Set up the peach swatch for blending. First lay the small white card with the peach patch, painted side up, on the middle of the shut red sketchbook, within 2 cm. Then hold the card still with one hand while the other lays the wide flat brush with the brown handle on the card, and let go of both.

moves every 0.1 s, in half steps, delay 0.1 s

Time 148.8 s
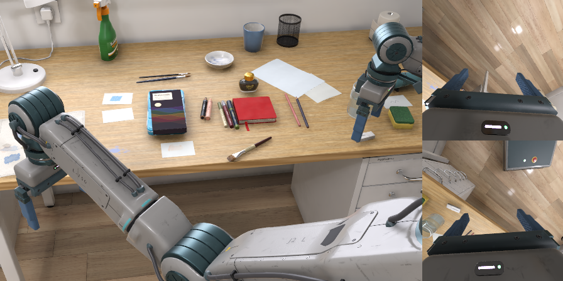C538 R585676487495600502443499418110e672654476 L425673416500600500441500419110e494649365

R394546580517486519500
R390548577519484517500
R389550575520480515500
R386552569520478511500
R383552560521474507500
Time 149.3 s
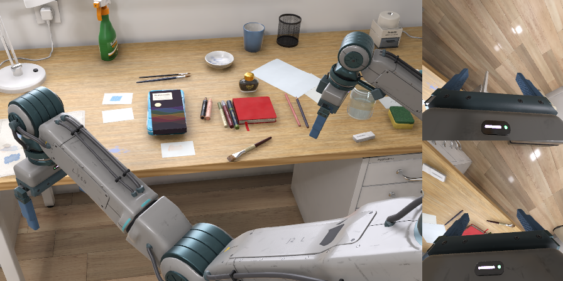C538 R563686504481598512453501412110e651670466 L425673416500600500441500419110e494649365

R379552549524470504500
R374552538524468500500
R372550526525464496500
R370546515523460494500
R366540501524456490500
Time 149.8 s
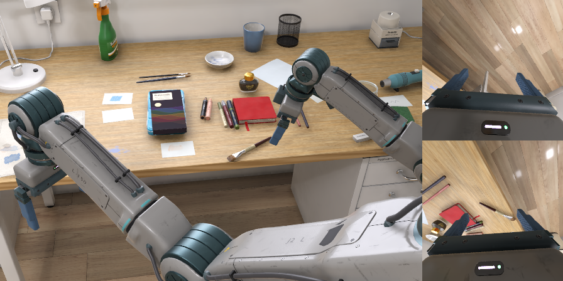C538 R538698513477595521473515405110e623678456 L425673416500600500441500419110e494649365

R366534488524454488500
R364528474525452486500
R366520464525450486500
R368510452525448484500
R371502445525446484500
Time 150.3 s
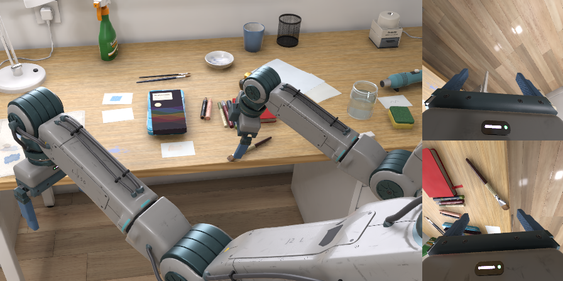C538 R513704511477593528504529405110e596677444 L425673416500600500441500419110e494650365

R372500441523446483500
R374504441523446481500
R393528462519456485500
R423562498514468490500
R456580523
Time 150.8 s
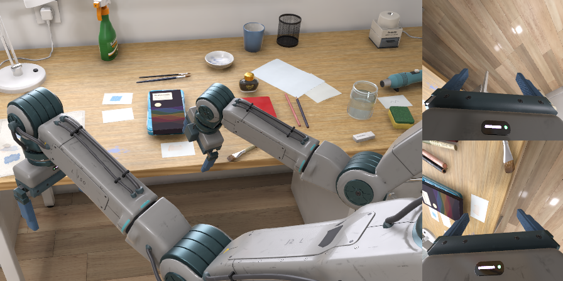C538 R484708500478591535545541421110e574669433 L425673415500600500441500419110e494650365

R481578531 L504496501
R496556524
R502530512
hold
R502500500500500500500
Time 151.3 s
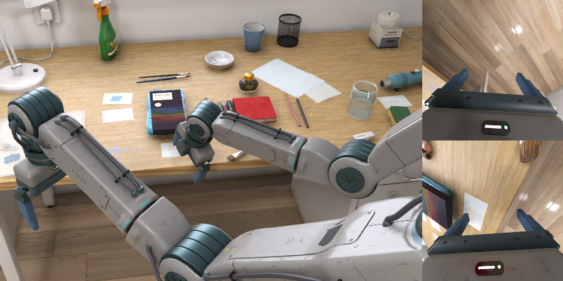C538 R480721505477591535549542424110e571666438 L425673416500600500441500419110e494650365

hold
hold
hold
R503500505
R503502507
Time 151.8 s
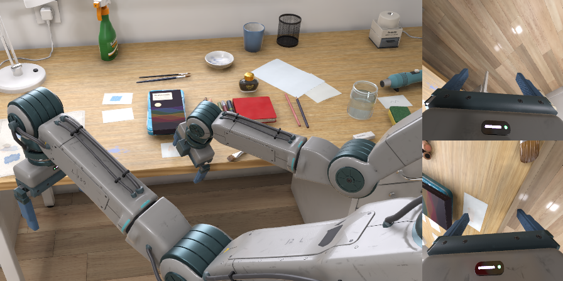C538 R480721505477591535549542424110e571666439 L425673415500600500441500419110e494650365

R500504510
R501506508
R501506504
R502508500
R502508498
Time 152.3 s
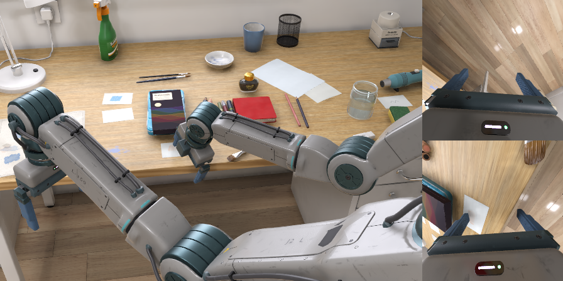C538 R480723506477591535549542424110e570665440 L425673415500600500441500419110e494650365

R502508500
R502510500
R502510500
R502496498
hold
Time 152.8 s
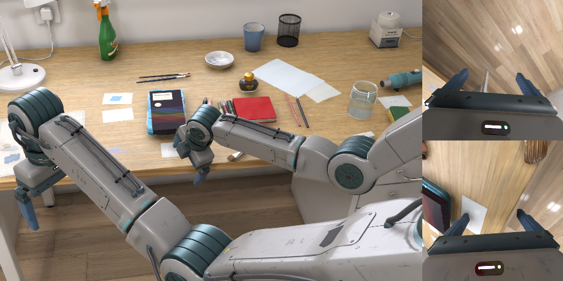C538 R480724507477590536549543424110e570665440 L425673415500600500441500419110e494650365

hold
hold
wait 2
R502500498
R502504498
R509504493
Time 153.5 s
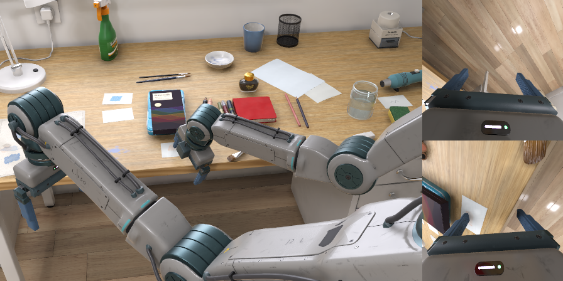C538 R480724506477591535549542424110e570665440 L425673415500600500441500419110e494650365

R518502487
R530502480
R534502475
R539502474
R539502474
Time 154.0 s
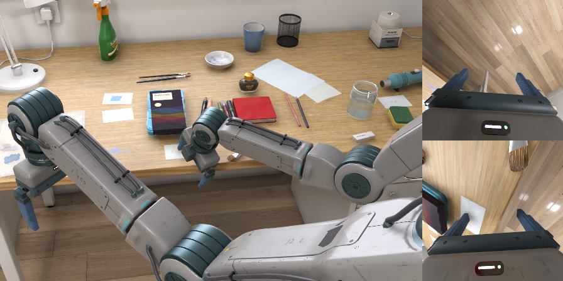C538 R484724504476590536549543424110e574668437 L425673415500600500441500419110e494650365

R539502474
R539502472
R539502472
R539502472
R539502472
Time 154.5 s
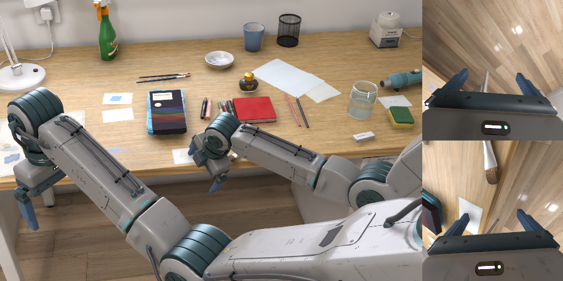C538 R491724498477590536549543424110e580673431 L425673415500600500441500419110e494650365

R539502472
R534502475
R530502479
R521502485
R513502492
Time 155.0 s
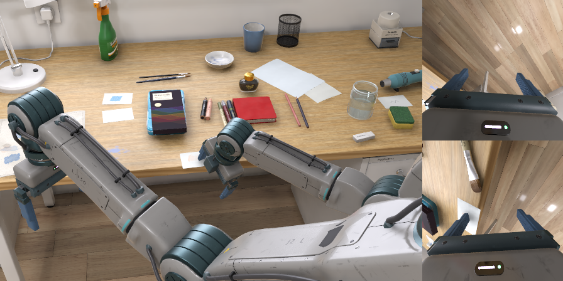C538 R498724493476590536549543424110e586677424 L425673415500600500441500419110e494650365

hold
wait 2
R505502497
R505504495
R508504491
R508504489
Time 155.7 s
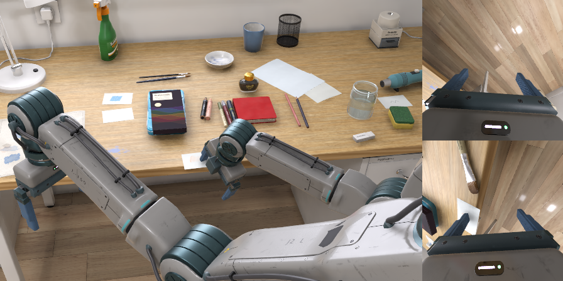C538 R499724493476590536549543424110e588678423 L425673415500600500441500419110e494650365

R508504487
R506504489
hold
hold
hold
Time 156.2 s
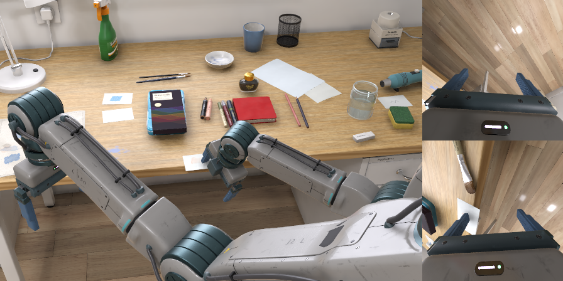C538 R500724491476590536549543424110e588678421 L425673415500600500441500419110e494650365

R502494498502498502500
R500488500507496505500
R497484504516494513500
R493486507523490518500
R493490507529488523500
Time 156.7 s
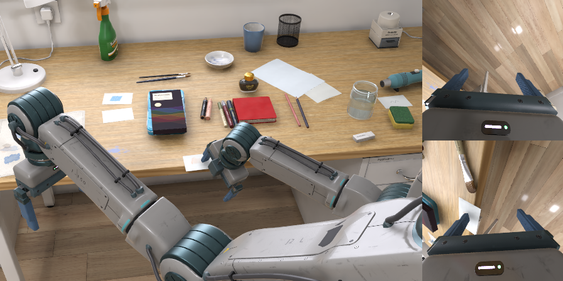C538 R500724491474589538549546426110e590679419 L425673415500600500441500419110e494650365

R492492509531488523500
R492492509530488525500
R492492511532488526500
R492492509532490526500
R492492509532492526500
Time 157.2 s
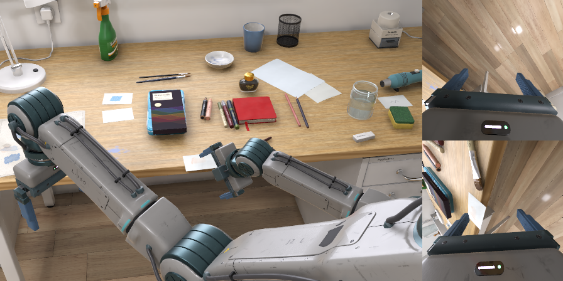C538 R498722493458574552545567441110e597681413 L425673415500600500441500419110e494650365

R493490507532494526500
R493490507532494527500
R493490507532496527500
R493492507530498527500
R491490505528498527500
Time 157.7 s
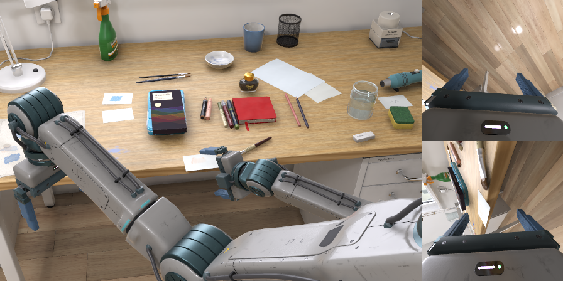C538 R496721495443551565534586461110e603683410 L425673415500600500441500419110e494650365

R491490503526498525500
R493492503523498520500
R494492501519498517500
R496492501517500517500
R496492501519500517460
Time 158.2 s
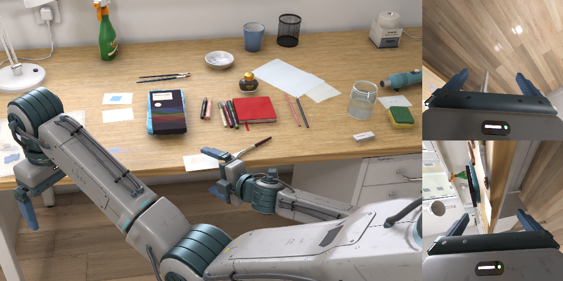C538 R494720496436528572519596479110e604683410 L425673415500600500441500419110e494650365

R495492503521500520460
R495490503523500522460
R494490501521498520500
R496490499517498517500
R498492500510498512460
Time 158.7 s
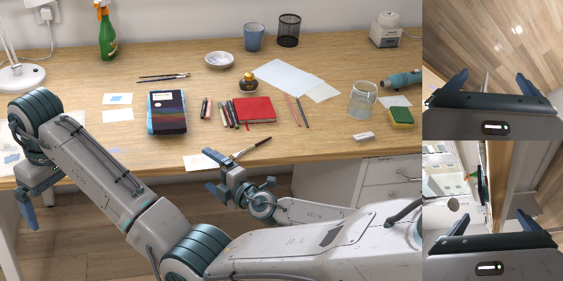C538 R493719497434507575505600495095e602683412 L425673415500600500441500419110e494650365

R500494500505498507460
R500496500502500502466
hold
hold
hold
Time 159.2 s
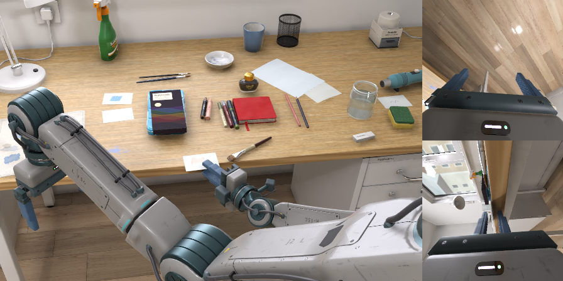C538 R492718497433500574500600500022e601683414 L425673415500600500441500419110e494650365

R502496498
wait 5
R502496500
hold
hold
R502496498
hold
R502496498
hold
R502498500500500500478
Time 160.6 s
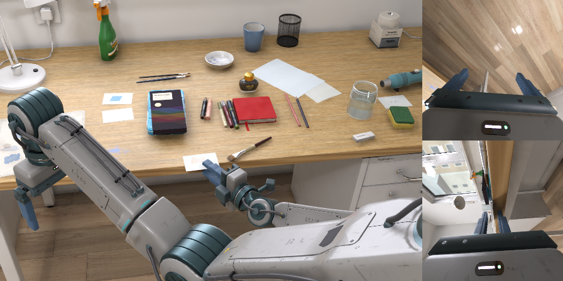C538 R493718497433500575500600500022e601683413 L425673415500600500441500419110e494650365

hold
hold
R502490500
R502478500
R508462501
R512452504
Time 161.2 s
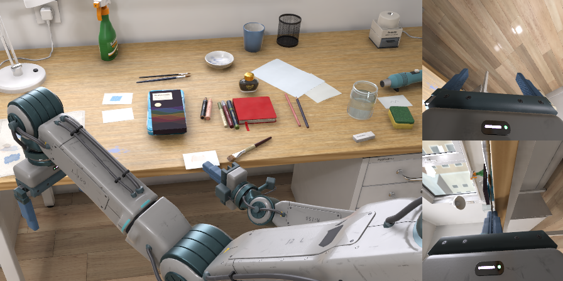C538 R493716497433500575500600500000e602683413 L425673415500600500441500419110e494650365

R512462504
R508476501
hold
hold
hold
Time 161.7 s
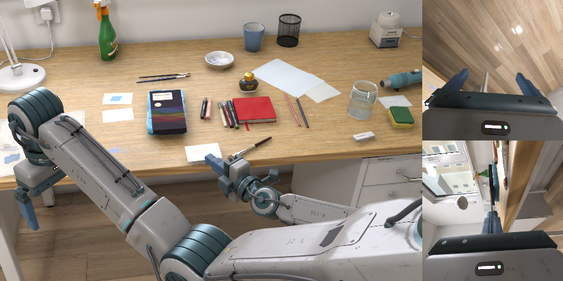C538 R494710498433500575500600500000e604683411 L425673415500600500441500419110e494650365

R509494510496504501500
R513490518488510500500
R520484530480516499500
R524480536476520500500
R526478541472522499500
R529478543470524499500
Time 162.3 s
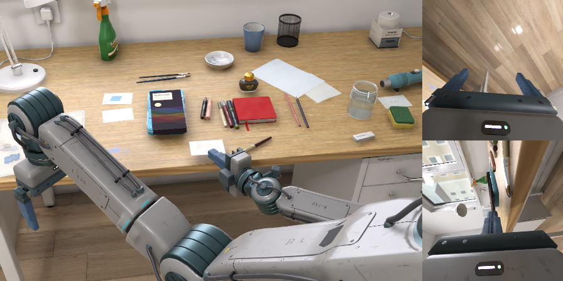C538 R497709502439507579500600491000e604683411 L425673415500600500441500419110e494650365

R529478543468526499500
R531478546466526498500
R536478554464522498500
R542478566462516498500
R548478577462506498500
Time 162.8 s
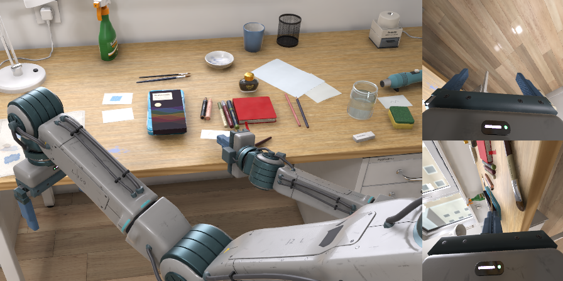C538 R503704512454526585497595469000e603683414 L425673415500600500441500419110e494650365

R553476588466496498500
R556478594468488499500
R555478596470484499500
R555476596472482499500
R555478596472480499500
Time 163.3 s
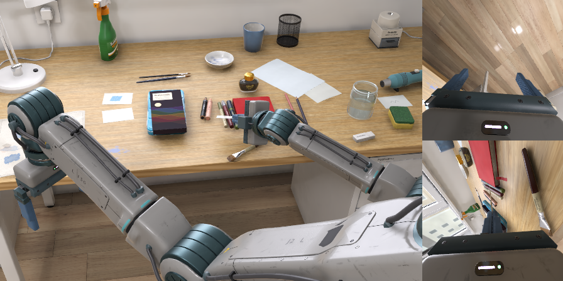C538 R514700530453547575499585447000e612683435 L425673415500600500441500419110e494650365

R555478596473480502500
R554478594473480502500
R553486588476482500500
R546498576476486500500
R537514559482492499500
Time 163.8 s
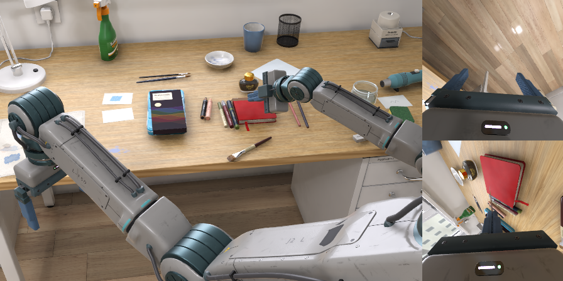C538 R525697550444559558507573432000e626675462 L425673416500600500441500419110e494650365

R526528541486496500500
R515530523
R507524509496500499512
R504514501
hold
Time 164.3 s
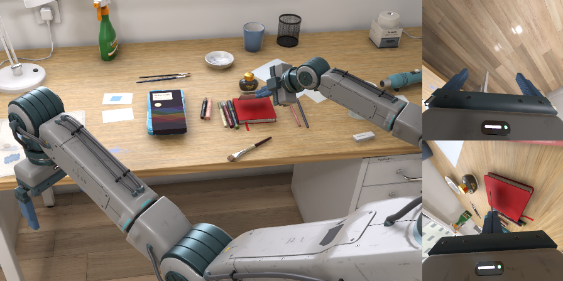C538 R530702559442564550510566426000e629671470 L425673416500600500441500419110e494650365

hold
hold
hold
R501498496
R502506490
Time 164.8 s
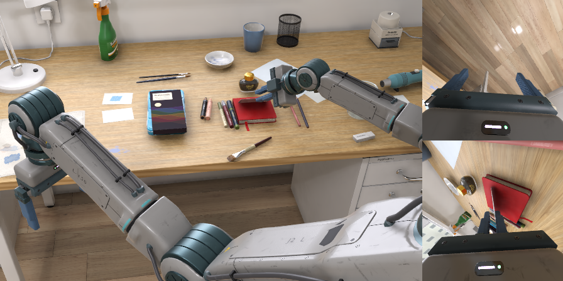C538 R530703559442565550510566425012e629671470 L425673416500600500441500419110e494650365

R503516484
R503524480
R504528476
R504524472
R505516468
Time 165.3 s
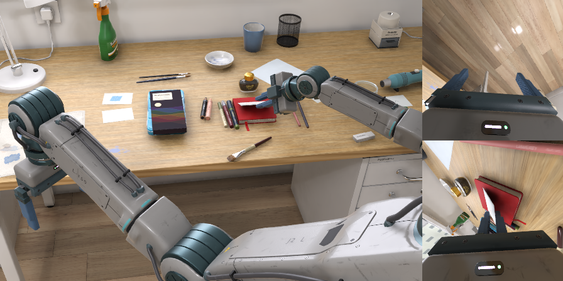C538 R531708556442565550510566425012e629672468 L425673416500600500441500419110e494650365

R506506464
R506500464
R504498472
hold
hold
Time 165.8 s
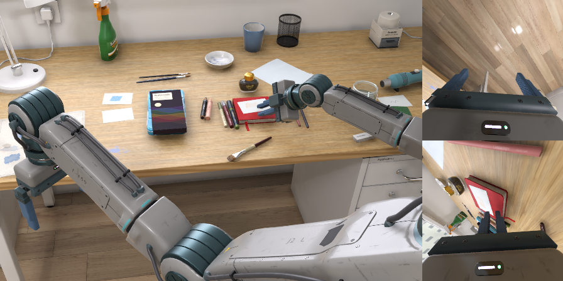C538 R532710550442565550510566425012e632675463 L425673415500600500441500419110e494650365

hold
hold
hold
R500496498
hold
R498496498
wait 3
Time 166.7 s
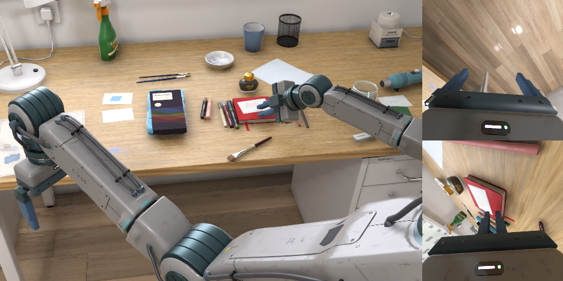C538 R532710549442565550510566425012e632675463 L425673416500600500441500419110e494650365

R497478481494494489512
R492462462484488475516
R482462434475482457500
R478476411468478446500
R472492396465476440500
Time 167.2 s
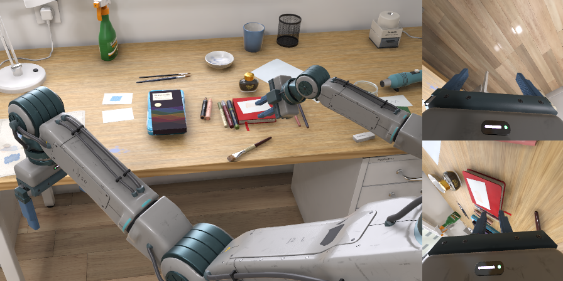C538 R530706545448574542521559422028e629674464 L425673416500600500441500419110e494650365

R472504388464474437500
R472512386462474435500
R474518388462474437500
R479524405466478446500
R486530427475482457500
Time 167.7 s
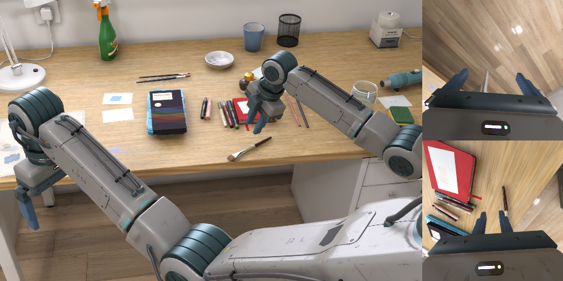C538 R525707526477596516550526418028e604673461 L425673416500600500441500419110e494650365

R493524456484488473500
hold
hold
hold
hold
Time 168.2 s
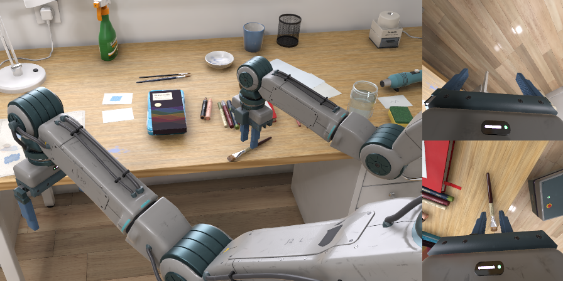C538 R522712514500600500562500422028e593670458 L425673415500600500441500419110e494650365

R500498498
hold
R500500498
R500512498
R500524498
R502532498
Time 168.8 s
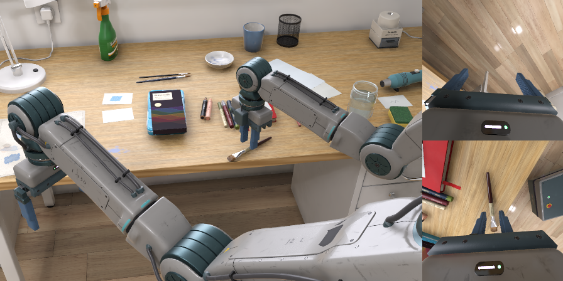C538 R522713514500600500562500422028e592670458 L425673415500600500441500419110e494650365

R502528500500500500500
R502518500
hold
hold
R500498498500500500479
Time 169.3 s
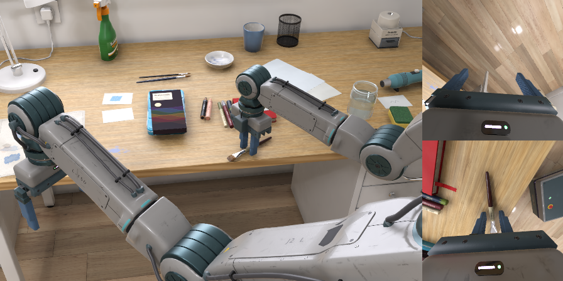C538 R522718514500600500562500421028e593671457 L425673416500600500441500419110e494650365

hold
hold
hold
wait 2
R502494498
R502488498500500500497
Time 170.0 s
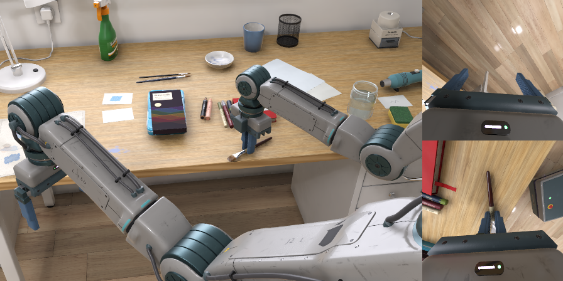C538 R522718514500600500562500421010e592670457 L425673415500600500441500419110e494650365

R502480498500500500497
R500464498500500500497
R500454500500500500497
R500460500500500500497
R502476498500500500497
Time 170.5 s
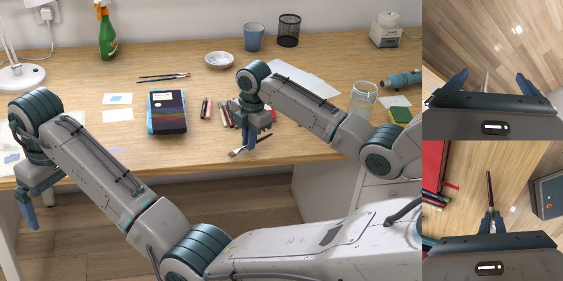C538 R522713514500600500562500422010e592670458 L425673415500600500441500419110e494650365

R502490498500500500497
R502496498500500500497
R500498498500500500497
R500498498500500500497
R498496498500508500497 L507504507504498499496
R492494497500522500497 L519518523509494493500
R485492493500540500497 L533536546518486489490
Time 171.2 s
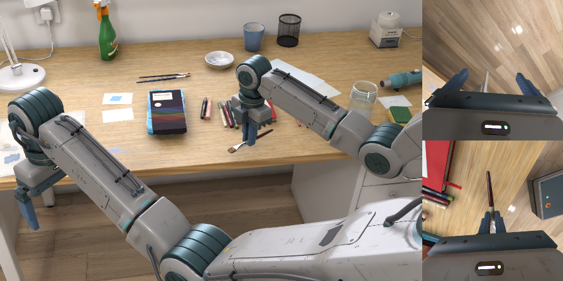C538 R522711514500600500562500421010e592670458 L425673416500600500441500419110e494650365

R477490490500556500497 L548552569525480482500
R473488490500566500497 L560560583532474477483
R471486489502570500497 L569560588533470471500
R471488489502572500497 L576558591534466465493
R471488489500574500497 L580554592534464463500
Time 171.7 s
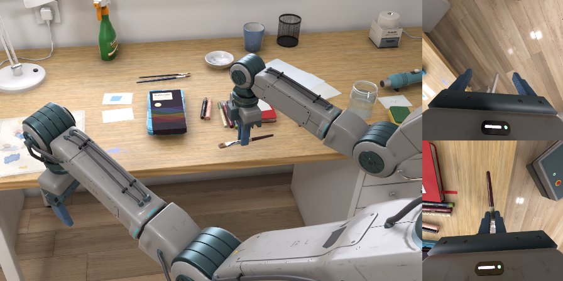C538 R517709513500600500527500404010e588668457 L435684429512598518455521413093e498653366

R471490489500574500497 L581550590533462459493
R471490489500574500497 L581546588531460456500
R471492489500574500497 L581538586530460452493
R471492489500574502497 L580532580526458450500
R471492489500574502497 L575524575524458449494
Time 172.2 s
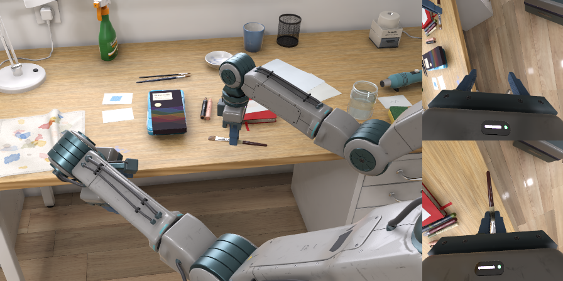C538 R511708511500600500475500403010e582666456 L451695448531584544489549414072e505658367

R471492489500574500497 L572520570522458449500
R472494487500574500497 L568518566521460447494
R470494487500574500497 L563514561517460446500
R470494487500574500497 L560512556515460444494
R471494489500574500497 L554506553513462443500
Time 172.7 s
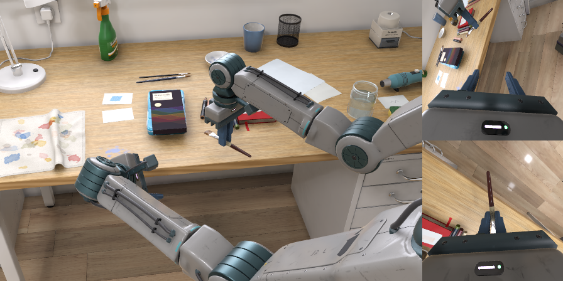C538 R505707509500600500433500426010e577664455 L465699462541565564530557424060e512662367

R471494489500574500497 L551506547511462443494
R471494489500574500497 L544504544509464443500
R469494489502574500497 L540506539510464441495
R471496489502574500497 L537506534508466440500
R471494489502572500497 L533504532506466440494
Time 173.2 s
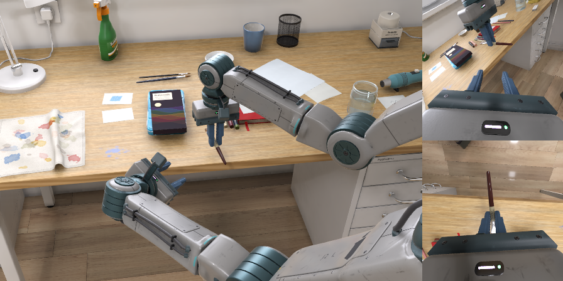C538 R498707507500600500403500476010e572660454 L476702473543539582573539443043e519665368

R471494489500572502497 L530506527506468440500
R474494488500566502497 L526504525505472446500
R479496491500554502497 L521504520503476456500
R485496493500538500500 L514502512503484470500
hold
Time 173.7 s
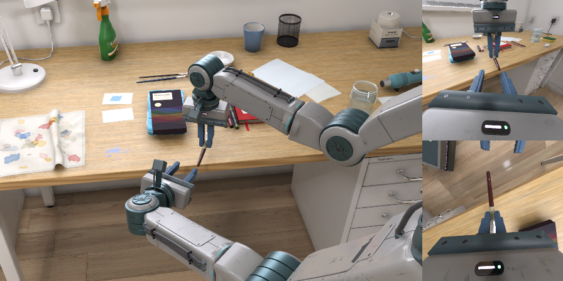C538 R492706505500600500403500525010e567657454 L482703479535520591593507463037e525668368

L502498500501496494497
L502496498500498498497
R502496498500502500500 L502496498500500500497
L502496498500500500497
L502496498500500500497
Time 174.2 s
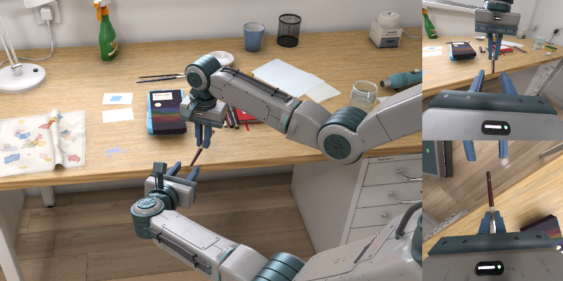C538 R491706505500600500406500533010e566657454 L483704480533517593594500467037e526669368

hold
L500498498
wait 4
L502496498
L505496505
L509498518
L513500532
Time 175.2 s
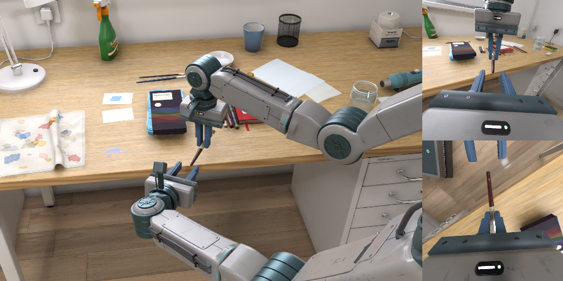C538 R492706505500600500406500534010e567657454 L483704481533517593594500467034e526668368

L516500541
L517500543
L516500539
L512500528
L508498515
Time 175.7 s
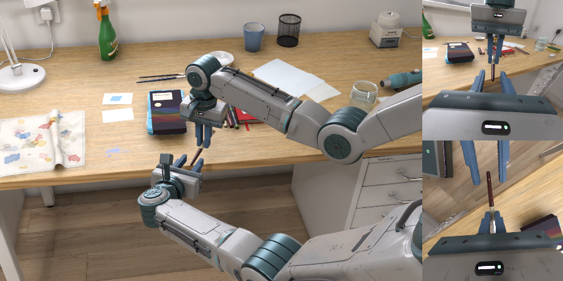C538 R492706505500600500406500534010e567657454 L486705489533517593594500467034e524664374

hold
hold
L502496498500500500466
hold
hold
hold
